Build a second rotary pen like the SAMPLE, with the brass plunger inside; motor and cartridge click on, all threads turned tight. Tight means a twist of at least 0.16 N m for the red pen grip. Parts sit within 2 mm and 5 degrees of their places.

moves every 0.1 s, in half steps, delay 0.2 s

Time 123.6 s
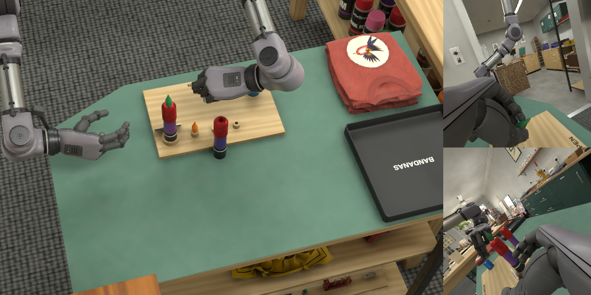C558 R450856491559523577579500439048t515515624i523579625m505578625r489540566l473538559e389795528 L503852515451583528587542527010t516468625i521444626m505443625r488459560l473461554e521793573

L515474481524456525500
L513476478524458525500
L512476476524458527500
L511476470527460528500
L509476470526462526500
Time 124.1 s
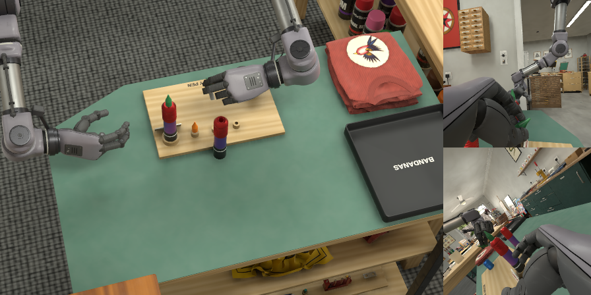C558 R450856491559523577579500439048t515515624i523579625m505578625r489540566l473538559e389795528 L506844509425563521558548566010t516468625i521444625m505443625r488459559l473461554e532789578

L507476467527462528500
L509478466527462530500
L509480466527464532500
L509480466527466532500
L511484466527468532500
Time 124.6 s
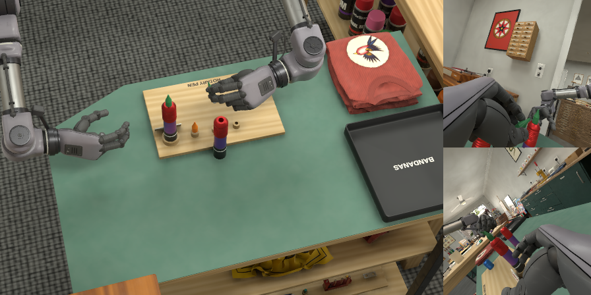C558 R450856491559523577579500439048t515515624i523579625m505578625r489540566l473538559e389795528 L508837500407537505520539590010t516468625i521444625m505443625r488459559l473461554e535787581

L515488467525468532500
L518494471523470531500
L517500477521474529500
L515506481516480524500
L514510484513484520500
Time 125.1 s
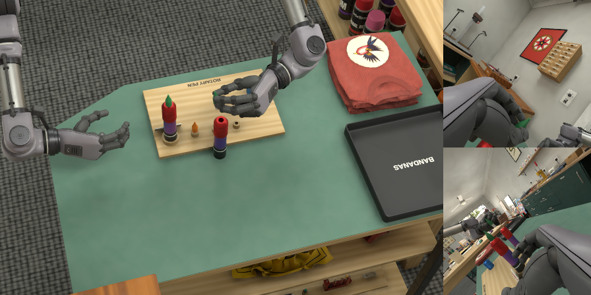C558 R450856491559523577579500439048t515515624i523579625m505578625r489540566l473538559e389795528 L511834491402511484487518597010t516468625i521444625m505443625r488459559l473461554e534787583

L512516488510488515500
L507520493507492509500
L502514498
hold
hold
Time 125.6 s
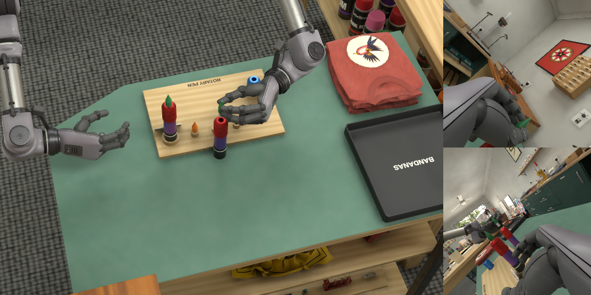C558 R449856491559523577579500439048t515515624i523579625m505578625r489540566l473538559e389795528 L514837488403501475476508597010t516468625i521444625m505443625r488459559l473461554e533788580

L500504500502500498500
L500508498
L500510498504500497500
L500510498504500497500
L500510500504500497500t500492498i500503499
L500510500
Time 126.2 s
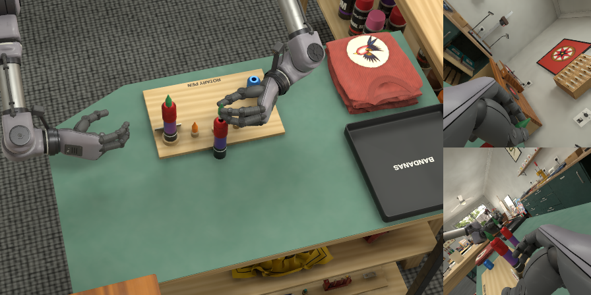C558 R450856491559523577579500439048t515515624i523579625m505578625r489540566l473538559e389795528 L514839488403503475476506597010t516468625i521444625m505443625r488459559l473461554e532788580

L500510500
L500508500t500494499r500500501
hold
L500502500
Li500503499r500500501l500501501
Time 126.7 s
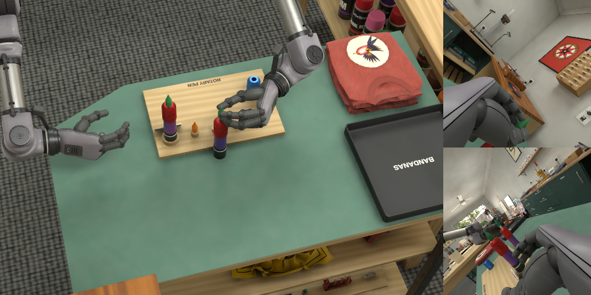C558 R450856491559523577579500439048t515515624i523579625m505578625r489540566l473538559e389795528 L514841488403504475476505597010t515468625i521444626m505443625r488459559l473461554e532789578

hold
Lt501492498i500504499
L500504502t501486496i499507498m500506497
L498508502t502479492i499510496m500509495r500500499l500499499
L498512502t502478492i499511496m500510495r500499497l500499498
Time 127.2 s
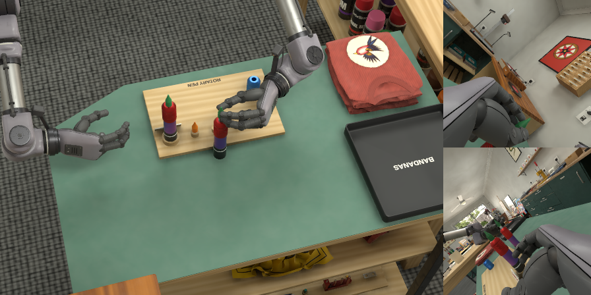C558 R450856491559523577579500439048t515515624i523579625m505578625r489540566l473538559e389795528 L514841488403504475476505597009t516468625i521444626m505443625r488459560l473462555e532789578

L499516504t502477491i499513495m500511495
L499516506t501475490i499515494m500512494l500499498
L499516506t500473488i499518492m500513493r500499498l500499498
Lt499474489
L497514507504500497500t500473488i499517493m500512494
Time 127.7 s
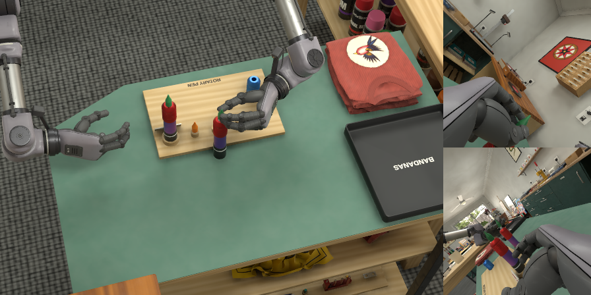C558 R450856490559523577579500439048t515515624i523579625m505578625r489540566l473538559e389795528 L514843487403503475476506597007t518465624i521442626m505444624r488458557l472460552e531789576

L497510507
L497506505502500498500
L497504505
L499506504
hold
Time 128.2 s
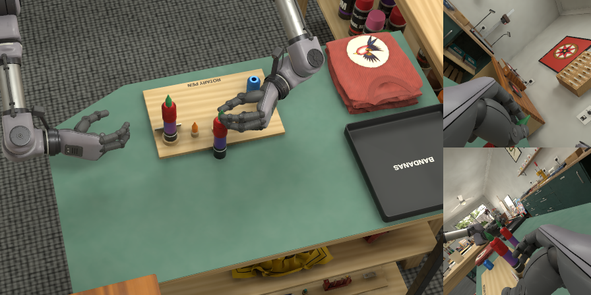C558 R450856490559523577579500439048t515515624i523579625m505578625r489540566l473538559e389795528 L514842487403504476476506597007t518465624i521442626m505444624r488457556l472460551e531789576

hold
hold
L497502505
L497498507502500500500
L499504506
L501510504
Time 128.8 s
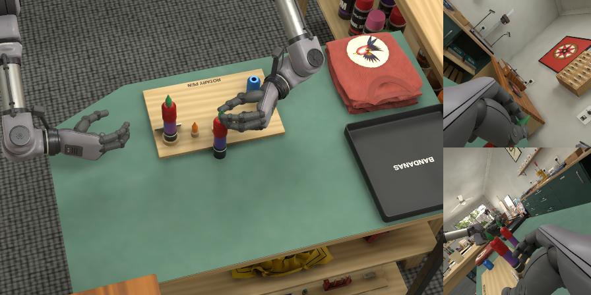C558 R450856490559523577579500439048t515515624i523579625m505578625r489540566l473538559e389795528 L514842488403504476476506597007t517465624i521442626m505444625r488457556l472460551e532789577

L500518502
L497522505
L497522507
L497518509
L497510509
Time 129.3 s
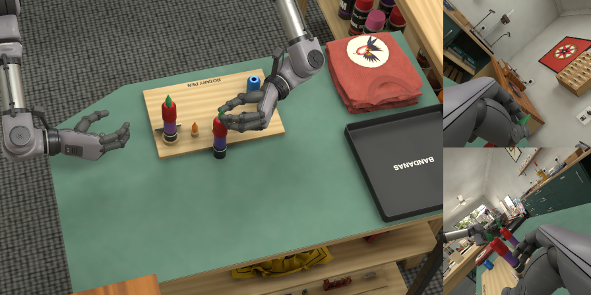C558 R450856490559523577579500439048t515515624i523579625m505578625r489540566l473538559e389795528 L514843487403503476476506597006t520464624i521441626m505444625r488457556l472460551e531789575

L495502507
L497502505
hold
L498504502
hold
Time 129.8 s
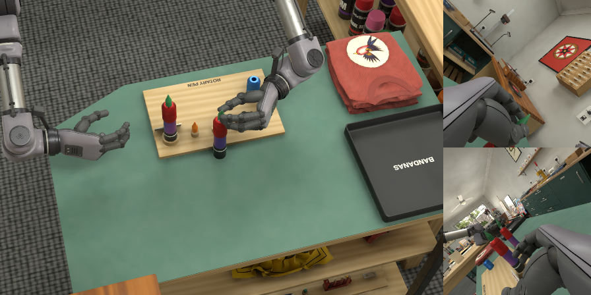C558 R450856491559523577579500439048t515515624i523579625m505578625r489540566l473538559e389795528 L514843487403504476476506597006t519464624i521441626m505444625r488457556l472460551e531789576

hold
L499504506490500498500
L497504509481500495500
L497504509477500494500
L497504509477500494500t501474489
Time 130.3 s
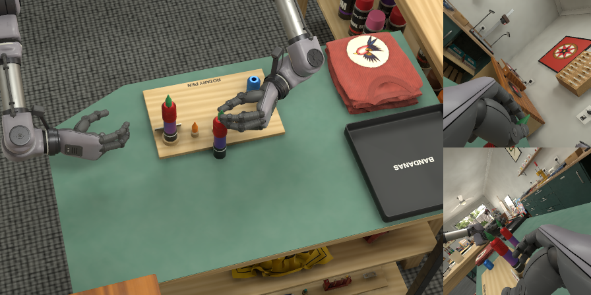C558 R450856491559523577579500439048t515515624i523579625m505578625r489540566l473538559e389795528 L514842488403504475476511596006t519464624i521441626m505444625r488457556l472460551e531789575

L497506509485500496500
L497510507493500497500
L499512504
L499514504
hold
